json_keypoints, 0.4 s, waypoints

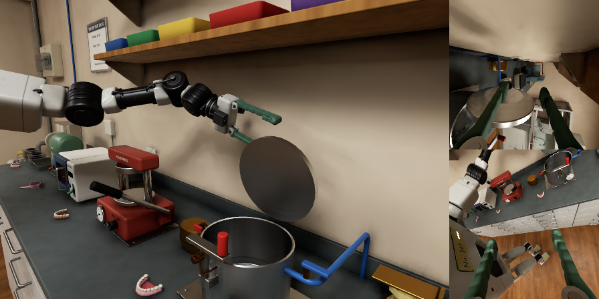R 318 -195 1367, 15 67 -73, 74 -57 -36, 124. L 927 302 1250, 77 -55 -32, 12 -36 93, 72. Camera 812 -375 1358, 0 98 -21, 100 0 1
{"right": {"points": [299.8, -274.8, 1454.4, 265.3, -153.8, 1393.0, 371.4, -236.0, 1340.6]}, "left": {"points": [834.3, 367.9, 1287.8, 932.4, 285.1, 1292.2, 921.1, 318.0, 1207.3]}}

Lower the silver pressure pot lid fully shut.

{"right": {"points": [299.8, -274.8, 1454.4, 265.2, -153.8, 1393.0, 371.3, -235.9, 1340.5]}, "left": {"points": [839.3, 365.1, 1286.8, 938.2, 283.2, 1291.2, 926.6, 316.0, 1206.3]}}
